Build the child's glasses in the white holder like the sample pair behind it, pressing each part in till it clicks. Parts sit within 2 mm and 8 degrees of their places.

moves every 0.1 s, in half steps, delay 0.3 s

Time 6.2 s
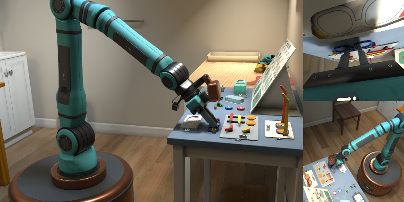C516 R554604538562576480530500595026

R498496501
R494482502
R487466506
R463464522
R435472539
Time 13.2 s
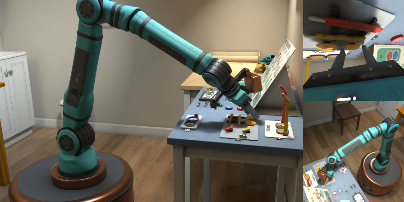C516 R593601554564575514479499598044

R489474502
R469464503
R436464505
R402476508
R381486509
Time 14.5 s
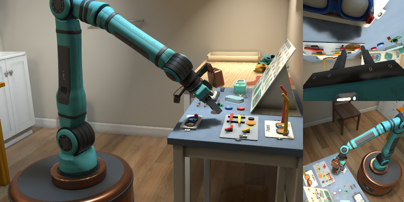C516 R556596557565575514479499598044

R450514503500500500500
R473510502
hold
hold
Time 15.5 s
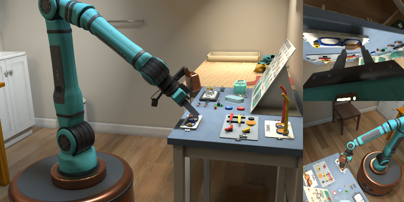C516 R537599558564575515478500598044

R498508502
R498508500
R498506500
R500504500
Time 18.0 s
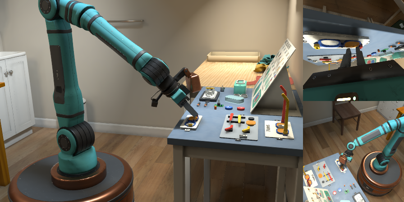C516 R537600558564576513480500598016

R498516502
R500522502
R502526500500498502500
R502528500
R502530500
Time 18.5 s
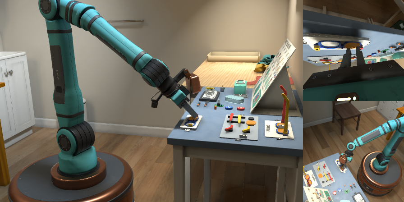C516 R537601558564576513480500598016

R502526500499500504500
R500508500500500502500
R500490500
R498472500
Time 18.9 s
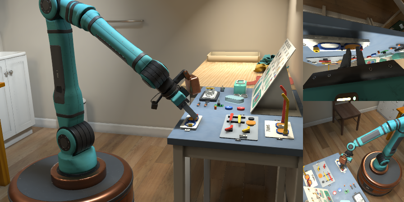C516 R537602558564575514479500598016

R498456500
R496458501500500500500
hold
hold
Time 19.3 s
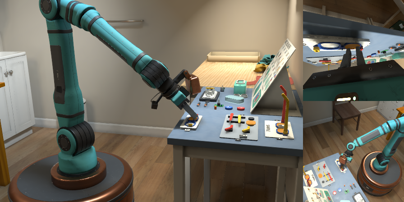C516 R538601558564576514479499598016

hold
hold
R511496496500508500538
R524494491500516500500
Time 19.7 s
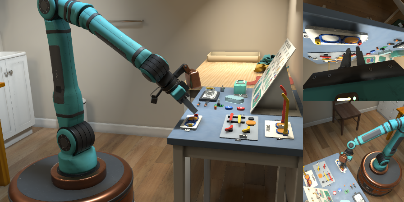C516 R537596558564576514479499598016

R544492483500528500500
R559492474498536500500
R571492469498542500500
R577492466498546500500
R579488466500548498500
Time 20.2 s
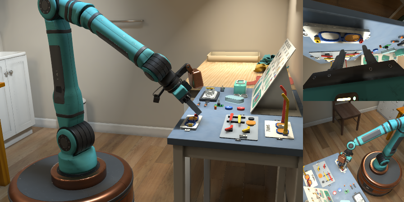C516 R540596557565576510486499599054

R579488467500548498500
R579488467500548498500
R577488468500546498500
R575488469500546498500
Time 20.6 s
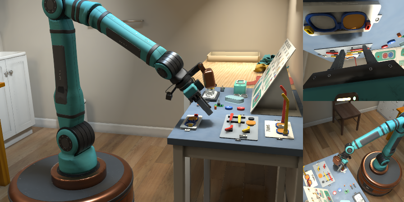C516 R553595551564576493511500599054

R572488470499544498500
R574490469499546498500
R575492467497548499500
R573500467497548499500
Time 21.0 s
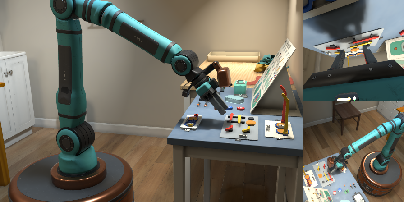C516 R566593546561576477537499593054

R569508468499546498500
R557516473499540498500
R543518480499532498500
R526512487499522499500
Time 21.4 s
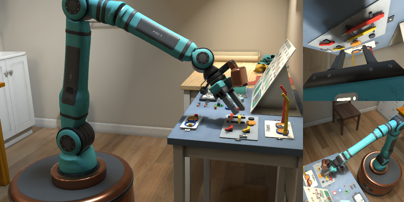C516 R578593541552576461559500580054

hold
hold
hold
hold
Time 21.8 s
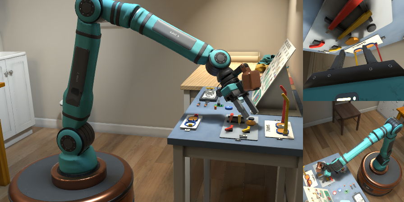C516 R587596537544575451574500567054

R497510500502496501500
R496520499
R497526497502494501500
R499526499
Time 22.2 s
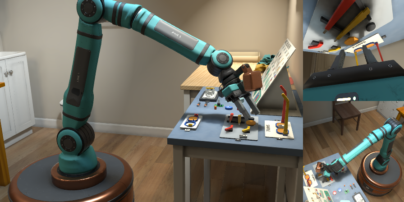C516 R587596537543575450575500566054

hold
R497508500
hold
hold
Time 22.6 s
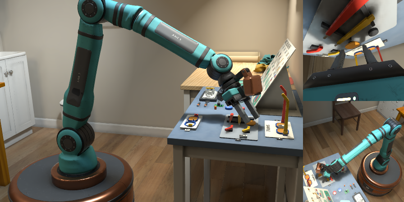C516 R587600536544576452574500568054

hold
R497496500500500500487
hold
hold
hold
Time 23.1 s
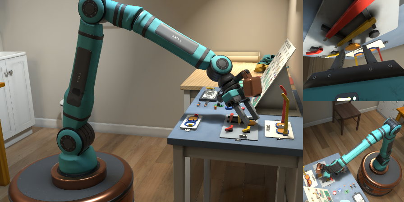C516 R587601536544576452574500568053

R497496500
R494482500
R485468502
R454462506
R418468509
R389480512
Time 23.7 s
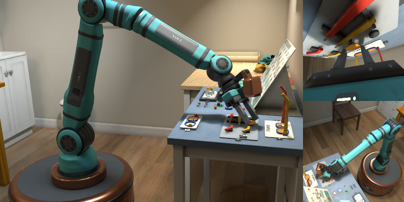C516 R587601536544576452574500568044

R375490512
R372496512
R370498514500502500500
R370498514
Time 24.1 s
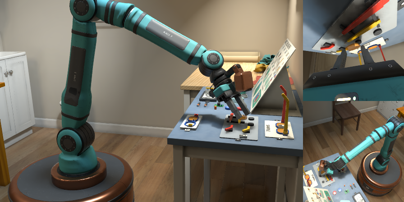C516 R577596538544576452573500568044

R370500514
R375504513
R385510514
R408514511
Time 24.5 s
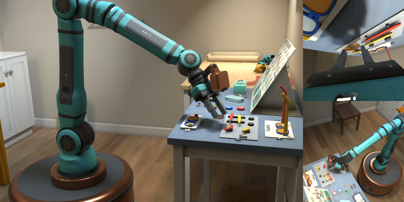C516 R556595540544576452574500567044

R434516507
R462512503
hold
hold
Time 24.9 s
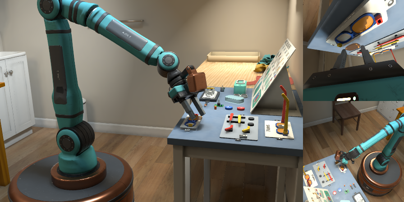C516 R537597542544576452574500567044

hold
R499502501
R499506501500498500500
R499510501
R499510501
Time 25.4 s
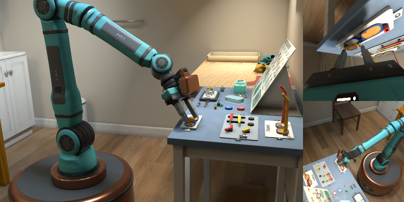C516 R532599542544576452574500567044

R499510501
R497508500
R497506500
R497504500
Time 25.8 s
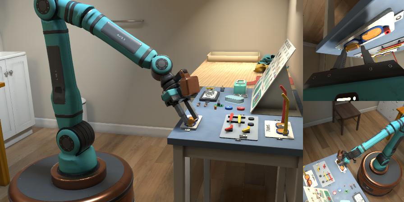C516 R532600542544576452573500568044

R499502501
hold
hold
R499500501500500500506
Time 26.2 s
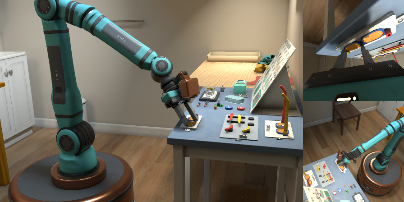C516 R532602542544576452573500568044

hold
hold
hold
R499498501
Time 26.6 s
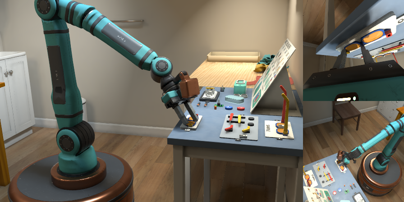C516 R532602542544576452573500568050

R499490501
R499482501
R499480501
hold
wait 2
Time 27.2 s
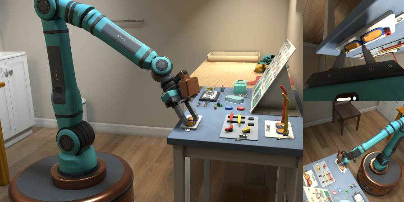C516 R532600542544576452573500568050

R500498500500500500466
hold
hold
hold
